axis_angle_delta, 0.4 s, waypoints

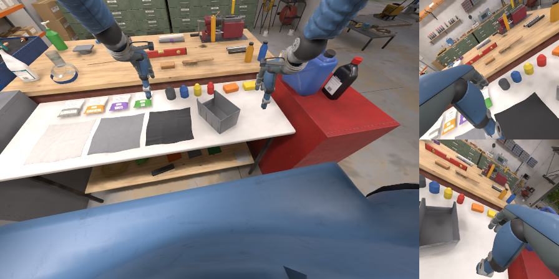R 632 -392 1027, 0 1 -100, 97 -23 0, 120, tips 27 3 198, 37 148 200, 7 148 200, -22 149 194. L 815 172 1041, 0 0 -100, -100 0 0, 154, tips 26 17 196, 37 -167 198, 7 -168 200, -22 -169 194. Camera 94 -16 1473, 57 -11 -81, -19 -98 0

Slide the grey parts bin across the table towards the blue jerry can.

right position: 1.7 7.5 -0.4; rotation: -0.03 -0.02 -1.00 14.9; gripper: 8.4; thumb: 0.0 1.8 0.0; index: 0.0 -2.1 0.0; middle: 0.0 -2.0 0.0; ring: 0.0 -2.0 0.0
left position: 0.0 -0.1 0.1; rotation: -0.65 -0.74 -0.18 0.1
